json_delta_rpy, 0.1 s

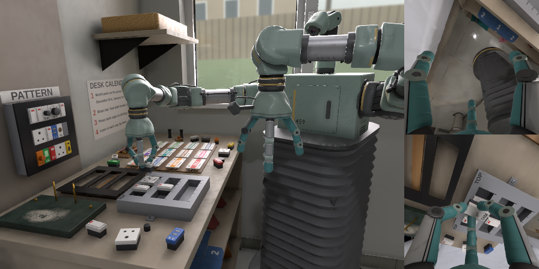R 581 -357 105, 0 0 -100, -40 92 0, 22, tips 0 -18 146, 18 10 147, -16 9 147. L 489 56 198, 0 0 -100, 0 -100 0, 142, tips 0 82 147, 71 -41 147, -71 -41 147. Base. Camera 1016 361 398, -68 -69 -24, -70 71 -3

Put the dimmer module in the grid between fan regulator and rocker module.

{"right": {"position": {"x": 5.0, "y": 5.1, "z": -4.5}, "rotation": {"roll": 0.2, "pitch": 0.1, "yaw": 0.6}, "grip": 0.05}}
